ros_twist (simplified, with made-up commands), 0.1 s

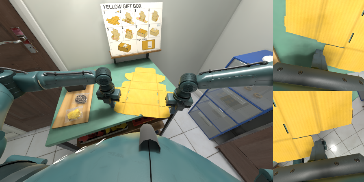R 388 -164 772, -1 1 -100, -1 -100 -1, 0. L 394 176 772, -1 1 -100, -2 -100 -1, 0. Base. Head 6 47. Camera 108 8 1217, 68 7 -73, 10 -100 0

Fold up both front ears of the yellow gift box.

right_twist: {linear: {x: -0.005, y: 0.027, z: 0.028}, angular: {x: 0.00, y: 0.00, z: 0.00}}
right_gripper: {position: 0.000}
left_twist: {linear: {x: -0.003, y: -0.032, z: 0.032}, angular: {x: 0.00, y: 0.00, z: 0.00}}
left_gripper: {position: 0.000}
cmd_vel: {linear: {x: 0.000, y: 0.000}, angular: {z: 0.00}}
head: {pan: 0.00, tilt: 0.00}
